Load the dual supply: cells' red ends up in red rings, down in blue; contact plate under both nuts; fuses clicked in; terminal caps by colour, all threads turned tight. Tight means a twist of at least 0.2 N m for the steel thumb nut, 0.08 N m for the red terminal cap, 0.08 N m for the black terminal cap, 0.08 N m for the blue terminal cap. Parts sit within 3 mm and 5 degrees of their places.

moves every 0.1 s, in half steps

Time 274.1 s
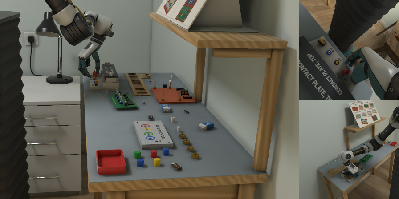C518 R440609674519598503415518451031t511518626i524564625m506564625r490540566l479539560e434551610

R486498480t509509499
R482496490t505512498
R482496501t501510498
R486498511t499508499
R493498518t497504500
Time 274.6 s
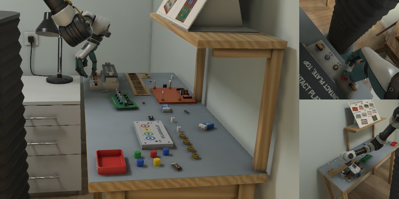C518 R436609672519598503415518451017t520531624i524564625m506564625r490540566l479539560e433552609

R497498523t496501500
R500498523t494497500
R505498520t493493501
R511498517t493490502
R515498510t495488503
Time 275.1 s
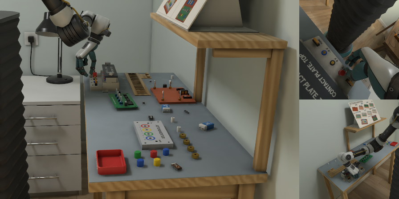C518 R437609676518598503415518451011t514538622i524564625m506564625r490540566l479539560e430553614

R521498502t498487503
R530494496t500491502
R527492496t502494501
R513492499t503501500
Rt503504499
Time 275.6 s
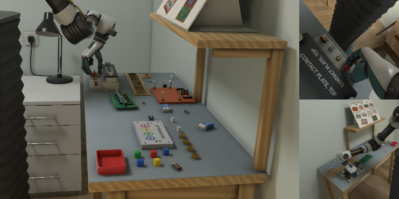C518 R443608677518598503415518451024t513525625i524564625m506564625r490540566l479539560e433551615

R497496500t502505499
hold
Rt501505500i500495500m501496500
hold
Rt500504500i500494500m500495500
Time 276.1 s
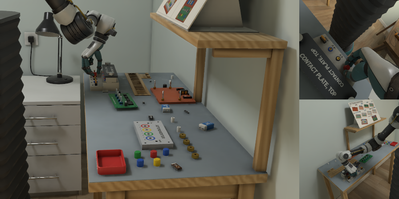C518 R443608677519598503415518451014t515532624i524560626m507561625r490540566l479539560e433551615

Rt500505500i500494500m500495500
Rt500501500i500499500m500499500
Rt501510497i499495498m500496498r500500499l500500499
Rt502520493i498491496m499492496r500500497l500500497
Rt503526489i497488495m499489494
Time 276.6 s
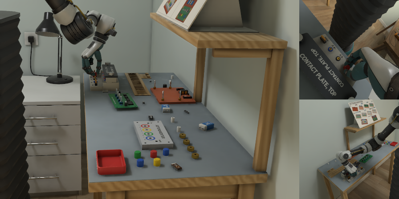C518 R443608677519598503415518451009t515534624i524557625m506559625r490540564l479539558e433551615

R499496499503518500500t503524490r500500497l501500497
R496496499511552500500t504525490i497487495m499487494r500500497l501501497
R496498499516578502500
R496496499518588502500r500500497l500500498
R496496501518590502500i497489496r500501497l500500498
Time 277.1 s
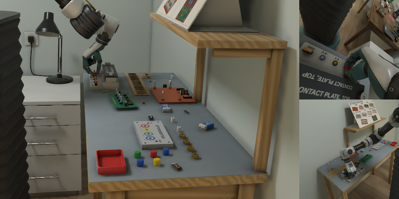C518 R443608676519598503402519505007t511535624i524555625m505559625r490540560l479539554e445543602

R497496503518588502500
R499496504518586502500
R500496506518586502500t511525490i498491496m500486493r500501498l500501498
R500496506518584502500
R498496507518582502500
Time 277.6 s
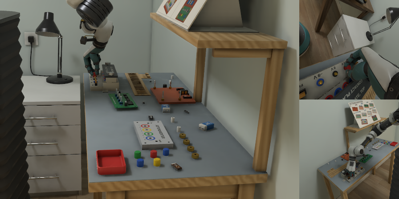C518 R442608676519598502433511574005t510536623i524553624m505560626r490541557l478541551e454530585

R500496508516572502500t512524490m500485492r499501499l500501499
R500494508511544500500
hold
hold
Rt511523491i498495498r500501499
Rt506511497i499498499m500492497
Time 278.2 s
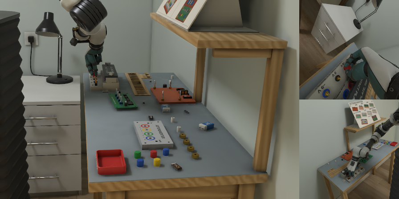C518 R442608676518598503455505589005t511536624i524552624m505560626r490543556l478542551e450533578

Rt500499500i500501500m500501500r500499500
Rt500498500i500502500m500502500r500499500
Rt501496500i500504500m500505500
Rt502494500i501510501m500508500r500499502l500499502
Rt504494500i501512501m501510500r500499506l501498505
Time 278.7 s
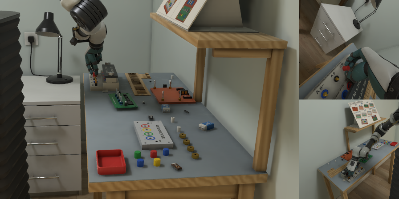C518 R442607676518598504455505589017t512529624i524560624m505563625r490541557l478541552e450533578

Rt503497500i500511501m501510500r500499505l500499504
Ri499504501m502508501
R501498501r500500502l500500502
R501492501t501500500m501507502r500500502
R500474503497504500500i500499500r500500502
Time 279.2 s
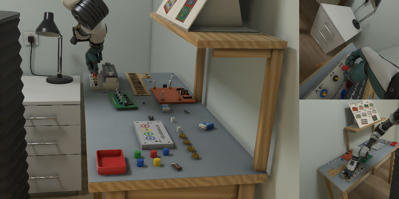C518 R442606676518598504455505589026t514527624i524566626m507571625r490540563l478540557e451531579

R500450506497510500500r500500502l501500502
R498436510499516499500m500496501r500500502
R498436516500520497500m499494500r500500502
R498438518501526499500r500500502l500500501
R501440527501536499500
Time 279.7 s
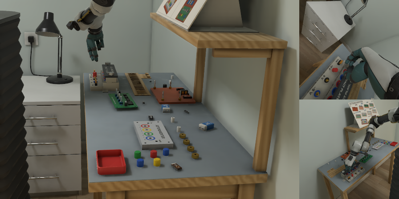C518 R443591679520598500471505596024t515527624i524566626m506567626r490540566l479540559e463512585

R506444538504548496500m500499500l500499501
R519454543509558495500
R528472537511562495500
R546490531513568496500
R563506522517572498500
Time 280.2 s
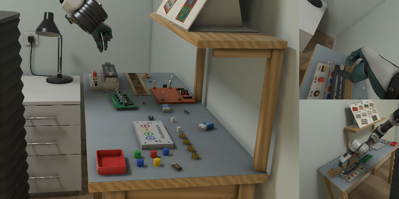C518 R451583688522598498526496597024t515527624i524566626m506566626r490540566l478539559e449536586

R582520507518570499500
R595530492518566502500
R604534478515556505500
R605536468513548507500
R610536458511542509500
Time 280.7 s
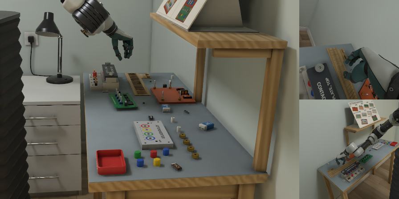C518 R477592684517599501571487570024t515527624i524566626m506566626r490540566l478539559e450535587

R610536453508536511500
R611536446505526511500
R611536443501514513500
R613538436498506513500
R612536434498502513500
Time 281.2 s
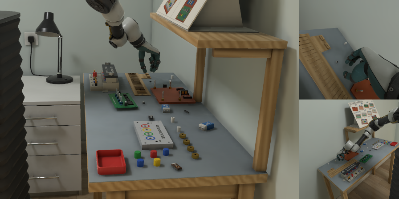C518 R506602669506600501582495557024t515527624i524566626m506566626r490540566l478539559e461518586

R599534438498500510500
R582530446498500507500
R549522464499500504500
R520512483
R501504496
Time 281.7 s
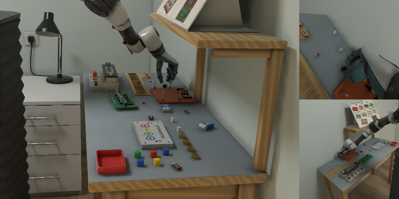C518 R522609660500600500582500557024t515527624i524566626m506566626r490540566l478539559e459521587

hold
R497494500
hold
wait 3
R493494498
hold
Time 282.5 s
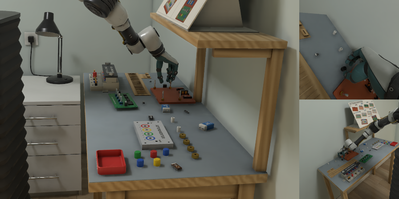C518 R521609660500600500582500557024t515527624i524566626m506566626r490540566l478539559e459522587

hold
hold
R497500503
R499504504
R497512503
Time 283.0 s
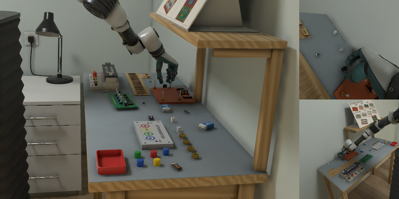C518 R522610660500600500582500557024t515527624i524566626m506566626r490540566l478539559e458523588

R497516500
R497516500
R497514500
hold
hold
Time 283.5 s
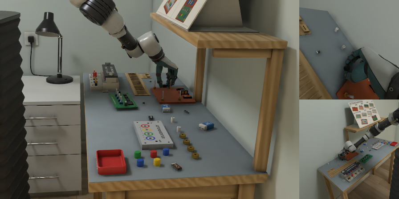C518 R522614660500600500582500557024t515527624i524566626m506566626r490540566l478539559e455529590

R496494501500500500500
hold
R497496500
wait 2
Rt500503501i500494500m500494500
hold
Rt500504500i500494499m500494499
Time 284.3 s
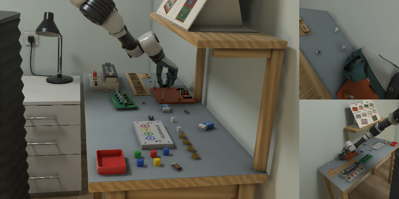C518 R522615660500600500582500557017t515529625i524562626m506562626r490540566l478539559e455529590

Rt500506500i500493500m500494500
Rt500506500m500495500
Rt500503500i500495500m500495500
Rt500504499i499498499m500498499
Rt501509497i499497498m500497498r500500498l501501499
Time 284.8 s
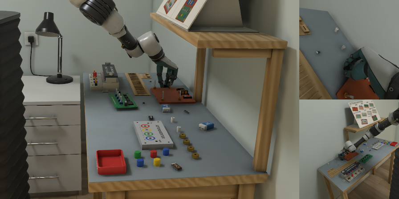C518 R522614660500600500582500557009t515532625i524556626m506557626r490540566l478539559e455529590

Rt501514495i498495498m500496497r500500497l501500497
Rm500495497l501500497
Rt501511496r500500497l501500497
R497488500t501510497i499493497m499494497r500500497
R496480501l500500498
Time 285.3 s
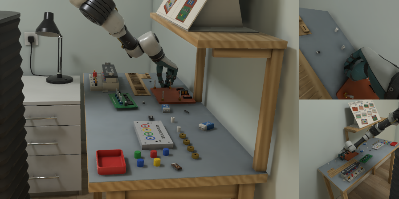C518 R522614660500600500582500557008t515534624i524557626m506557625r490540562l479539556e456528589

R493464504r500500497l500500498
R483452511
R457438533500500497500i498495498m500495498r500501497l500501498
R430434557500500494500
R408438572502500493500
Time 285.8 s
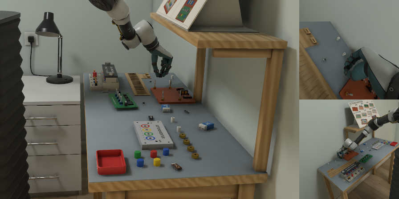C518 R516604665502600500582498557008t515534624i524556625m506557625r490541558l479540553e462514588

R399446577502500493500i499494498r500501498l500501499
R395454579502500493500
R392462579500500492500
R391468577500494492500r499501499l500501499
R388474574500486492500
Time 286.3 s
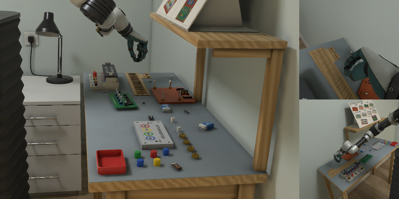C518 R487591687510600502581491558008t515534624i524557625m506557625r490542556l478541551e453532592

R388478569499476490500
R388482563496468490500
R389486554495458491500
R390490545493448493500
R398496529490438496500
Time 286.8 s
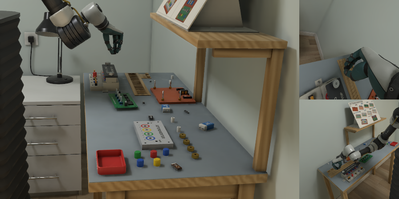C518 R459587702517599503558488581008t515534624i524557625m506557625r490542556l478542551e431554601

R406502512489432497500
R421510490487424501500
R436516468486418505500
R456520448487418507500
R473524434487422510500
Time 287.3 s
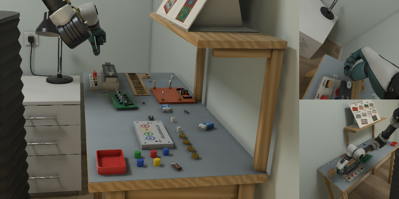C518 R441590700516599503502497600008t515534624i524557625m506557625r490542556l478542551e437549594

R489524428488430511500
R499522426490436513500
R506520428491444511500
R510518432493450510500
R511514442494458508500
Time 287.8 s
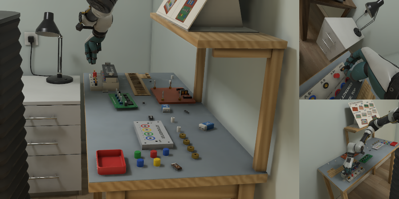C518 R440597680506600501442502582008t515534624i524557625m506557625r490542556l478542551e463514589

R512510452496468507500
R515510458497472506500
R514508459497472503500
R512506461497470503500
R508506468497468503500
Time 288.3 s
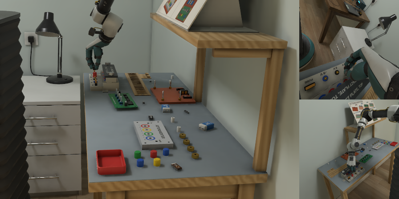C518 R444600669502600500422501563008t515534624i524557625m506557625r490542556l478542551e469492603

R505508476499470504500
R502510482500480503500
R500508492
R497504500
hold
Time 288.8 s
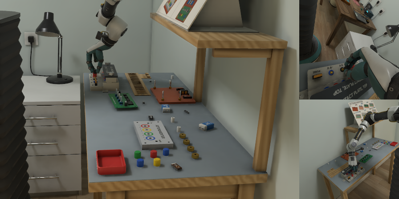C518 R444603666500600500414500551008t515534624i524557625m506557625r490542556l478542551e467502596

hold
hold
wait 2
R499498499
R501498499
hold
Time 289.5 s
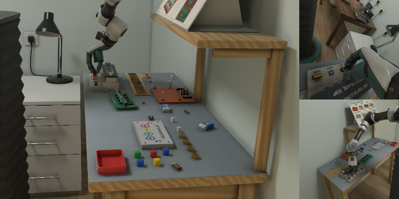C518 R445603666500600500414500551008t515534624i524557625m506557625r490542556l478542551e467502596

hold
hold
R494502500499500501500
R494506500497500503500
R496512499
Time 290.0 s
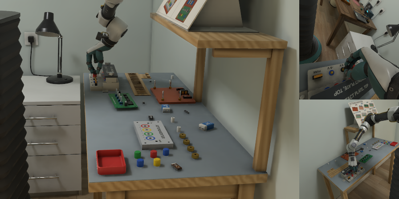C518 R444604666499600499414499551008t515534624i524557625m506557625r490542556l478542551e466506594

R497512500
R497514500
R497512500
R497508500
hold
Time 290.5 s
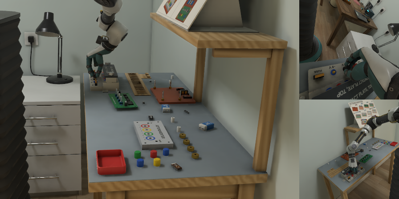C518 R444607666498600499414499551007t515534624i524556625m506557625r490542556l478542551e463514591

hold
hold
hold
R497496500500510497500
R497496500502520493500
R499496499503526492500
